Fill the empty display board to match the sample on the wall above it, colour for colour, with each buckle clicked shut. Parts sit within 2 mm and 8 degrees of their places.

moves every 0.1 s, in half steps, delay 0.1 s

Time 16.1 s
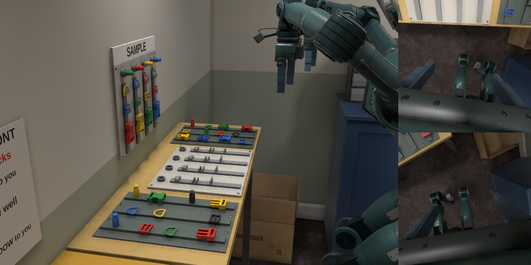C519 R603566622500600500541500591110e666524662 L563565536500600500540500592110e574523463

hold
B502502501
B506506503
B512511507
B518517510
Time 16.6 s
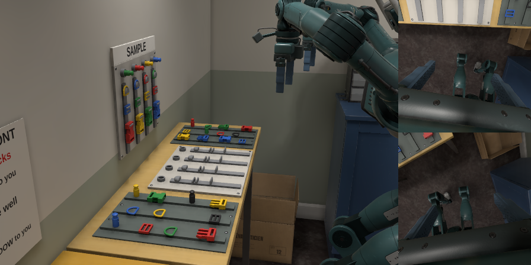C519 R601566621499600500541501591110e664524662 L561565534499600500540500592110e573523462

B524523513
B529529515
B533532518
B535535520
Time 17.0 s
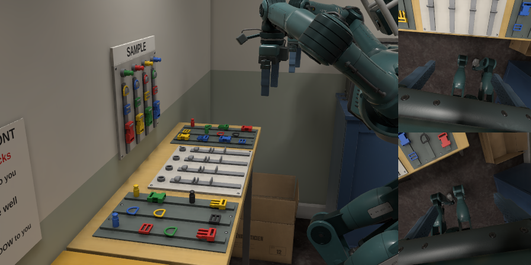C519 R584566613500600500537501593110e648524657 L548565525500600500536500593110e564523454

B537537521
B539538521
B539538521
B538537521
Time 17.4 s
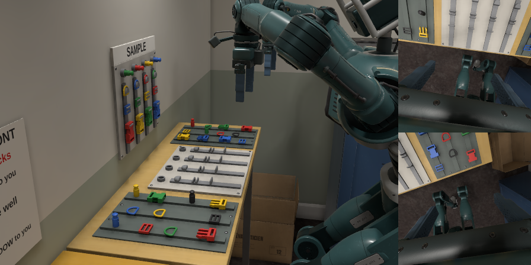C519 R559566600500600500531500595110e621524648 L528565510500600500530500595110e549523440

B536535520
B533532518
B529528516
B524524513
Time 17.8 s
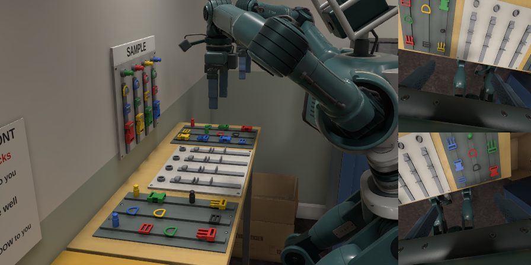C519 R537566587500600500526500597110e595524637 L511565495500600500525500597110e535523426

B519518510
B513513507
B507507504
hold
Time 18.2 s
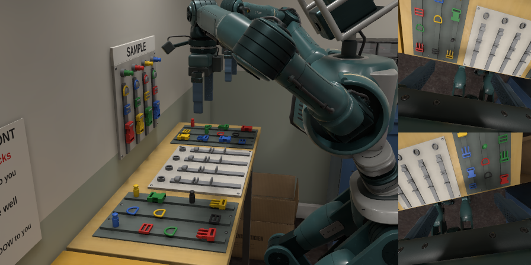C519 R526566579500600500523500597110e581524631 L503565487500600500522500598110e527523418

hold
hold
hold
hold
R498520511 L482520499
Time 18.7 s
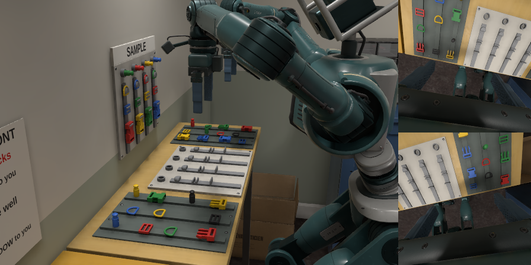C519 R526566579500600500523500597110e580524630 L503565487500600500522500598110e527523417

R495542524500500500460 L463542498500500500460
R491564534500500500460 L444562495500500500460
R491574542500500500460 L434574495500500500460
R491578544500500500460e514538525 L428580494500500500460e473532510
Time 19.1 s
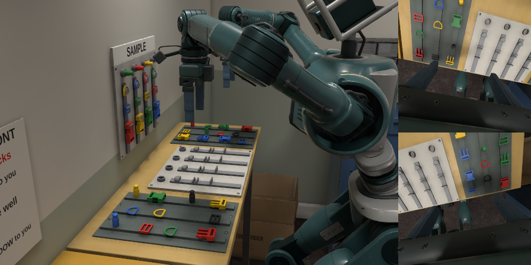C519 R525574583500600500523500597101e581529633 L496573486500600500522500598095e524526417

R489580546500498500460e514536522 L428582494500500500460e474530515
R491580544500498500466e512538519 L428580494501500502460e472532516
R491580544e510540517 L428580494501500502461e472536519
R491580544e509536516 L426578495e471536524
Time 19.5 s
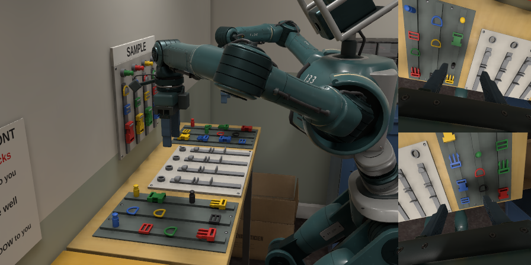C519 R523590593500600500522500597065e583537638 L481589485500600500522500598059e518533420

R491580544 L428580494e470536527
R490574540 L431574495
R491568537 L438568494
R493552530 L452552496
